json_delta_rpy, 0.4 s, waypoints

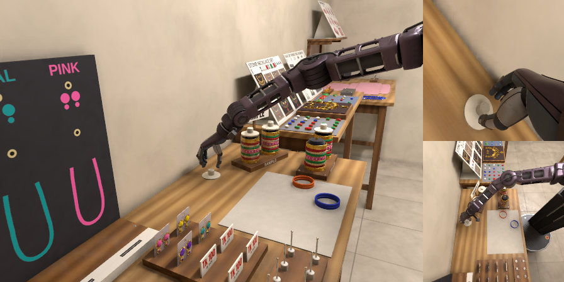R 593 -467 42, 0 0 -100, 90 -43 0, 37, tips 13 15 105, 17 64 105, 3 64 105, -11 64 102, -23 65 92. Base. Camera 757 485 454, -17 -93 -32, -98 19 -4

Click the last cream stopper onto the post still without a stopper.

{"arm": {"position": {"x": -0.2, "y": -0.1, "z": -28.6}, "rotation": {"roll": -0.1, "pitch": 0.0, "yaw": 0.0}, "middle": {"middle_x": 0.0, "middle_y": -0.1, "middle_z": 0.0}, "ring": {"ring_x": 0.0, "ring_y": 0.8, "ring_z": 0.0}, "little": {"little_x": 0.1, "little_y": 0.2, "little_z": 0.0}}, "base": {"forward": 0.0, "left": -0.1, "turn_left": 0.0}}
